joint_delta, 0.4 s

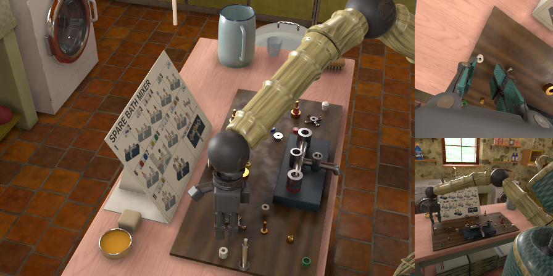R joints 125 -7 47 68 -36 -70 50, 811 210 968, -1 0 -100, 0 -100 0, 38. Torso joints 516. Base. Camera 796 1008 1925, 6 -75 -65, -100 -7 0

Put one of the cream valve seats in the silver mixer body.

R469480488488492528506500 B500500500
